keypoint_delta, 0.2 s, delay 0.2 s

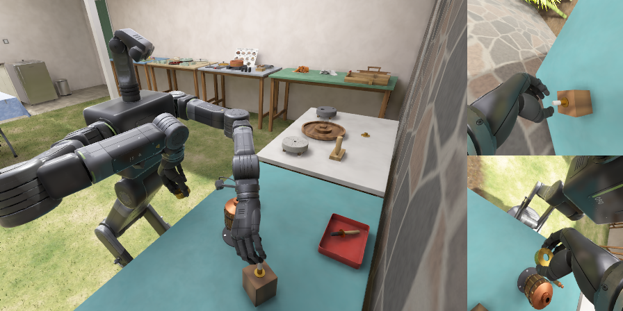R -173 455 594, 36 93 -9, -69 33 65, 38, tips 15 21 124, 21 72 125, 4 74 125, -12 68 122, -27 71 109. L 43 533 433, 41 89 -22, 47 0 88, 27, tips 15 -26 125, 21 -68 126, 4 -68 126, -12 -69 122, -28 -70 109. Base. Camera 688, -1 49 87, 100 2 0

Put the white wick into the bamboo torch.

R500500500489505510510495490t503527493i499483495m501490496r500500500l500500500 L502516499502500503498500495t500500500i500500500m500500500r500500500l500500500 B500500500
